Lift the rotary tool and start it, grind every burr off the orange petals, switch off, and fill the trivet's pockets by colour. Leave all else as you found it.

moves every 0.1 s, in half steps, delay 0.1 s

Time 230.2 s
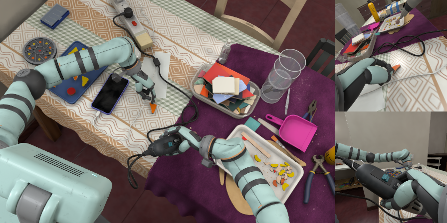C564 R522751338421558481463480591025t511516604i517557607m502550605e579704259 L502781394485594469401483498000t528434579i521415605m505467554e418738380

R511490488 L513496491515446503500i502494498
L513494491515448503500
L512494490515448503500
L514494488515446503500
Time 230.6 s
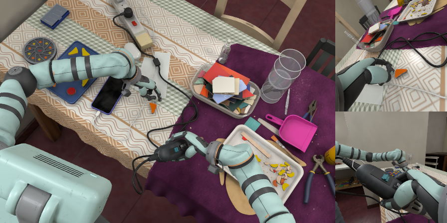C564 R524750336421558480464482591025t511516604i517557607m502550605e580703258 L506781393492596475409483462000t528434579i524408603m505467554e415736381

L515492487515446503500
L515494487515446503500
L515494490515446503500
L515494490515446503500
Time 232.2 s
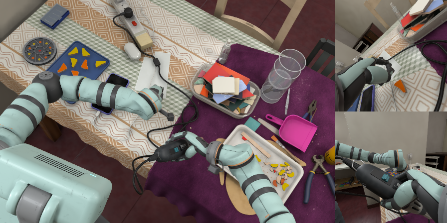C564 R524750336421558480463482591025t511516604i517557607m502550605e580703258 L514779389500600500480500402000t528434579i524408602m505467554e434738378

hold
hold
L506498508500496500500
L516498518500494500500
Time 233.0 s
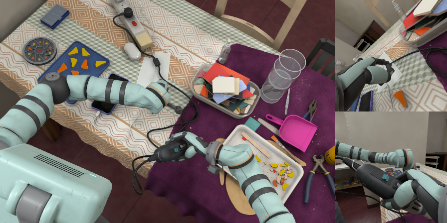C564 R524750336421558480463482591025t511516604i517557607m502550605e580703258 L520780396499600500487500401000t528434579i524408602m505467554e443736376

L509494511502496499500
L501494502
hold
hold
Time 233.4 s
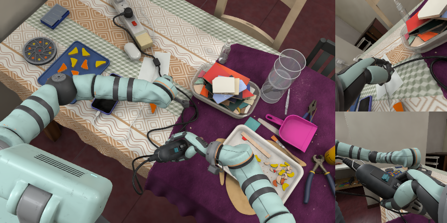C564 R524750336421558480463482591025t511516604i517557607m502550605e580703258 L523779399499600500489500401000t528434579i524408602m505467554e444736375

hold
hold
hold
hold
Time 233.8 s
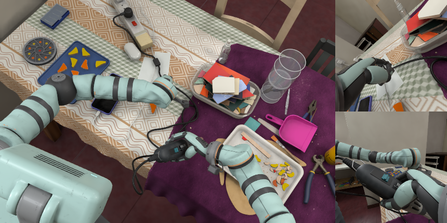C564 R524750336421558480463482591025t511516604i517557607m502550605e580703258 L523779399499600500489500401000t528434579i524408602m505467554e444736375

hold
hold
hold
hold
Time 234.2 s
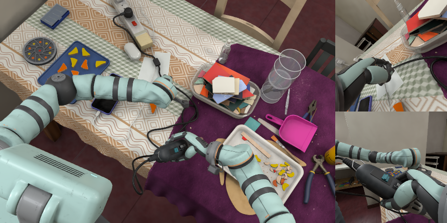C564 R524750336421558480463482591025t511516604i517557607m502550605e580703258 L522779399499600500489500401000t528434579i524408602m505467554e444736375

hold
hold
hold
hold
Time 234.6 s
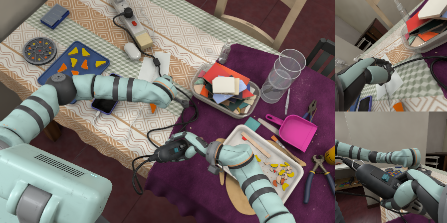C564 R524750336421558480463482591025t511516604i517557607m502550605e580703258 L522779399499600500489500401000t528434579i524408602m505467554e444736375

hold
hold
hold
hold
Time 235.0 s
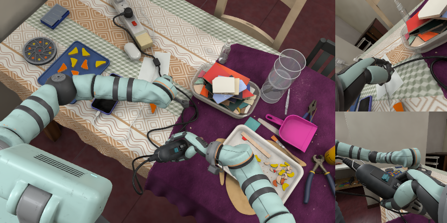C564 R524750336421558480463482591025t511516604i517557607m502550605e580703258 L522779399499600500489500401000t528434579i524408602m505467554e444736375

hold
hold
hold
hold
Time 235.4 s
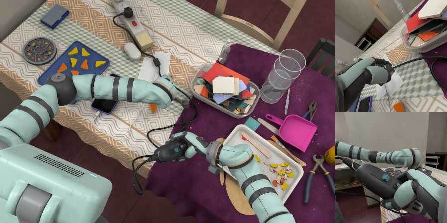C564 R524750336421558480463482591025t511516604i517557607m502550605e580703258 L522779399499600500489500401000t528434579i524408602m505467554e444736375

hold
hold
Lt500505505i499500500
Lt497523520i495501501m500499502
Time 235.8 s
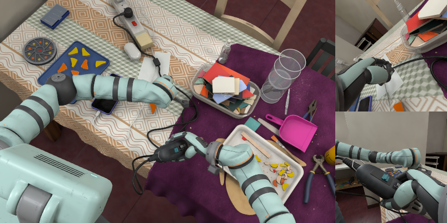C564 R524750336421558480463482591025t511516604i517557607m502550605e580703258 L522779399499600500489500401000t528434580i524408602m505467554e444736375

Lt493547526i492502501m501499504
Lt489560519i493503501m501498507
Lt488555506i494503501
Lt490536498m500498504
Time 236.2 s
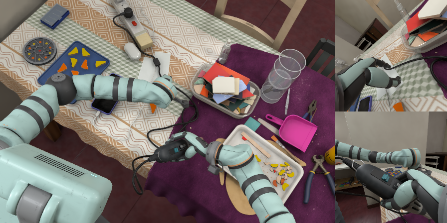C564 R524750336421558480463482591025t511516604i517557607m502550605e580703258 L522779399499600500489500401024t522474605i517409603m505466558e444736375

Lm500499503
Lt498507498
L496498498500502500500t500496501i500502501
L495498497500508500500t500489501i499507501
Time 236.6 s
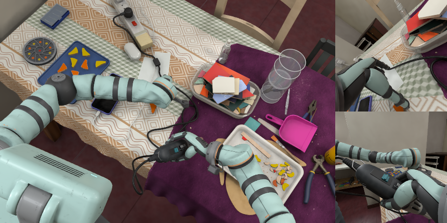C564 R524750336421558480463482591025t511516604i517557607m502550605e580703258 L522779399499600500489500401059t513509604i513411604m506464562e444736375

L492498494499516498500t500486501i499511501
L488498489499530498500t500489500i500512501
L483498486500544500500t500491499i500512500
L480500483500550500500t500490500i500512500
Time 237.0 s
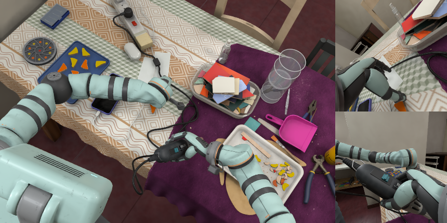C564 R524750336421558480463482591025t511516604i517557607m502550605e580703258 L521780397500600500472500404038t513495605i513424606m506464563e437736378

L479500481500554500500t500488500i500511500
L479500481500556500500t500494500i500508500
L479500481499554498500t500493499i501508499m500500499e451490513
L480500483499552498500t500502500i500502500
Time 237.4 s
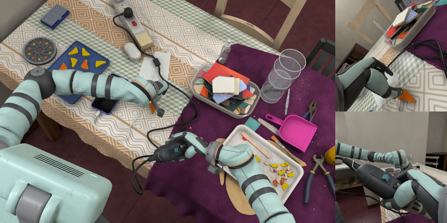C564 R524750336421558480463482591025t511516604i517557607m502550605e580703258 L517781394499600501440500420022t513485605i513436606m506464563e428736380

L481500484500550500500t500497500i500502500
L484500487498538501500t501490498i501511498
L489498491497526500500t500499500i500501500m500500501
L495496494499514498500t500494499i500506499m500499500
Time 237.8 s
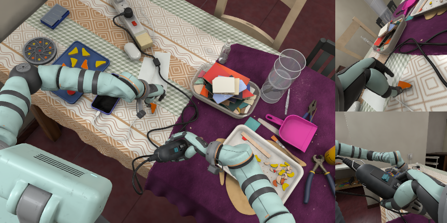C564 R524750336421558480463482591025t511516604i517557607m502550605e580703258 L513781391500600500416500446015t513481604i513442605m506464562e419734382

L497496497500504500500t499503501i499495501
hold
hold
L499506498i500499500m500500501
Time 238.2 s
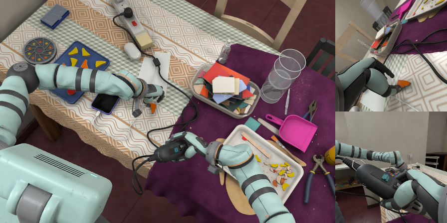C564 R524750336421558480463482591025t511516604i517557607m502550605e580703258 L513781391500600500413500451014t513479604i513442605m506463562e418733382

L499516498
L500520497
L499518498
L499512498
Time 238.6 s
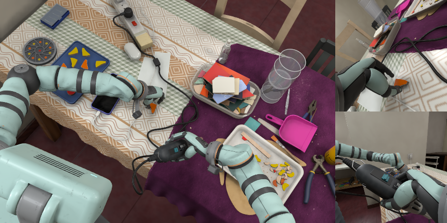C564 R524750336421558480463482591025t511516604i517557607m502550605e580703258 L513785391500600500413500451016t513481605i513441605m506463563e418735381

L499506498
L497502497
hold
hold
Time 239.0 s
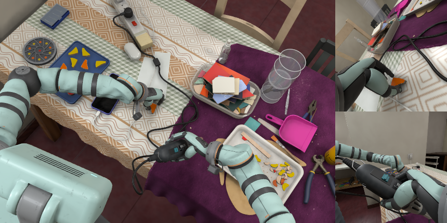C564 R524750336421558480463482591025t511516604i517557607m502550605e580703258 L513787391500600500413500451016t513481605i513441605m506463563e418737381

hold
Lt500494500i500504500
hold
L499496498t500494500i500505500
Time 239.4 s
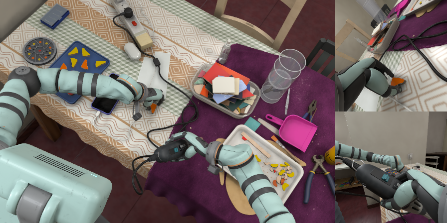C564 R524750336421558480463482591025t511516604i517557607m502550605e580703258 L513787391500600500413500451015t513480605i513441605m506463563e418737381

Lt500499500i500501500
Lt500496499i500504499m500500499
Li501505499m500500497
Lt501494499i501506499
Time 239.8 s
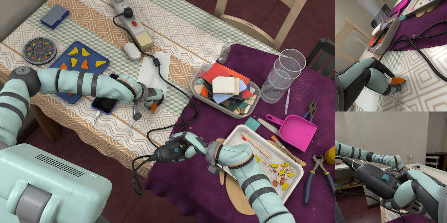C564 R524750336421558480463482591025t511516604i517557607m502550605e580703258 L513787391500600500413500451010t513476605i513444605m506463562e418737381

Lm500500497
Lt500494499m500500497
hold
Lm500500498
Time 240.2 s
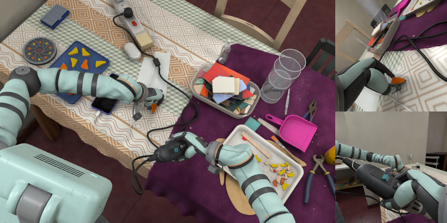C564 R524750336421558480463482591025t511516604i517557607m502550605e580703258 L513787391500600500413500451010t513476605i513444606m506463559e418737381

hold
hold
hold
L499496498502506499500
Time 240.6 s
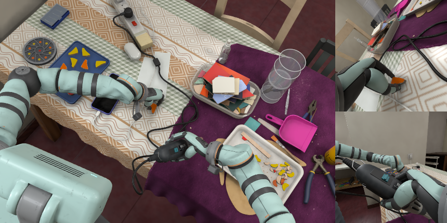C564 R524750336421558480463482591025t511516604i517557607m502550605e580703258 L513787391500600500413500451009t513476605i513444606m506463557e418737381

L500494497502514499500t500496499i500504499
L499494496500532500500
L499494493500548500500t501496499
L499494493500556500500
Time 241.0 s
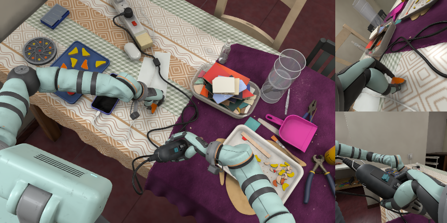C564 R524750336421558480463482591025t511516604i517557607m502550605e580703258 L513787390500600500407500463010t512476605i513444605m506463557e417736381

L499496493500560500500
L502496493500562500500
L502496493500564500500
L501496492500564500500
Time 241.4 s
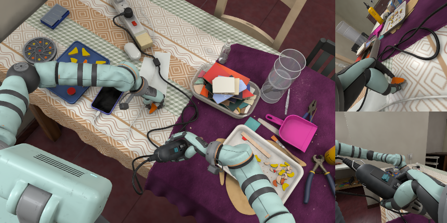C564 R524750336421558480463482591025t511516604i517557607m502550605e580703258 L514787389500600500401500512010t513476605i513444605m506463557e420733382

L499496490500562500500
L499496490500562500500t500495499i501505499
L501496492500562500500
L501496492500562500500
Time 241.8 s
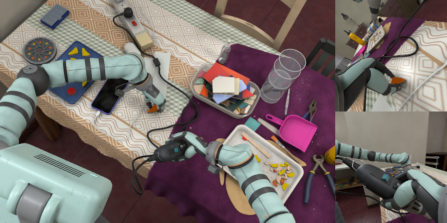C564 R524750336421558480463482591025t511516604i517557607m502550605e580703258 L514787388500600500414500551010t513476605i513444605m506463557e426735381

L501496492500562500500
L501496492500562500500
L501496492501560502500
L498496491501558502500
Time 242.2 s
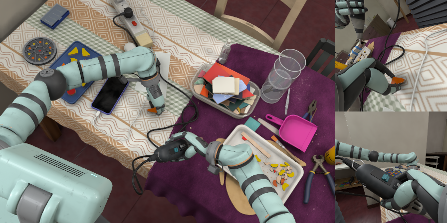C564 R524750336421558480463482591025t511516604i517557607m502550605e580703258 L514787386500600499452501588010t513476605i513444605m506463557e442734377

L498498491501554502500
L499498493501538502500
L498498494501520502500
L496498495500508500500
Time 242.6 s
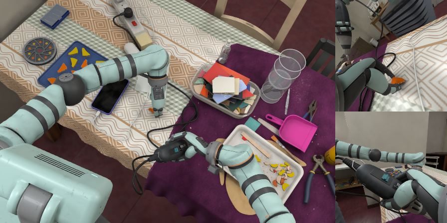C564 R524750336421558480463482591025t511516604i517557607m502550605e580703258 L515787385500600499483501599010t513476605i513444605m506463557e452732373

hold
hold
Lt500497499i500503499
Lt500499500i500501500
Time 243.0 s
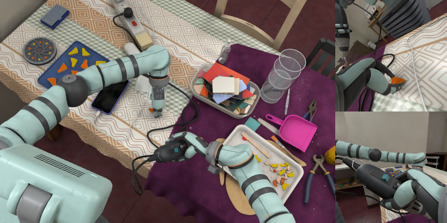C564 R524750336421558480463482591025t511516604i517557607m502550605e580703258 L515787385500600499487501599010t513476605i513444605m506463557e453732372

Lt500501500i500499500
Lt500502500i500499500
Lt500502500i500498500
Lt500503500i500497500
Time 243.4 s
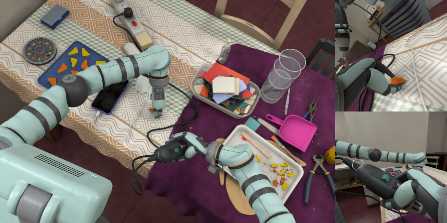C564 R524750336421558480463482591025t511516604i517557607m502550605e580703258 L515787385500600499486501599011t513477605i513443606m506463557e453732372

Lt500507500i500494500m500500501
Lt500508500i500494500m500500503
Lt500507500i500495500m500501504
Lt500505500m500500504
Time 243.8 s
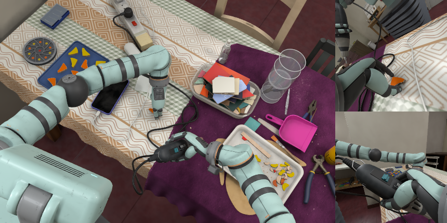C564 R524750336421558480463482591025t511516604i517557607m502550605e580703258 L515787385500600499486501599018t513481605i513438605m506463558e453732372

hold
hold
Lt500497500i500502500
Lt501490499i501509499m500500499
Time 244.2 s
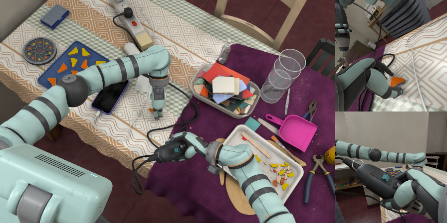C564 R524750336421558480463482591025t511516604i517557607m502550605e580703258 L515787385500600499486501599023t513485604i513436605m506463562e453732372

Lt501482497i501516497m500500497
Lt501481495i502517495
Lt499506501i499494501m499500501
Lt499509501i499492501m499501503
